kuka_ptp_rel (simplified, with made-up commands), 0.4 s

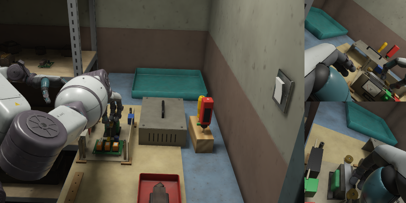R joints 42 63 -55 123 43 -53 29, 539 -210 905, 1 0 -100, 86 52 1, 31, tips 22 32 153, 33 84 155, 9 83 155. L joints -11 32 -14 130 54 -31 43, 417 43 936, 7 -92 -39, -100 -7 0, 105, tips 21 5 153, 30 -121 155, 6 -121 154. Torso joints 553. Base. Camera 76 -1203 1549, 50 74 -45, 84 -54 3

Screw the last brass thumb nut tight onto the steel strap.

R: PTP_REL {A1 1.16, A2 -3.13, A3 -0.27, A4 -1.11, A5 -0.79, A6 -2.27, A7 0.21}
R: GRIP(30.8)
L: PTP_REL {A1 0.15, A2 0.03, A3 -0.03, A4 -0.15, A5 0.13, A6 -0.02, A7 0.01}
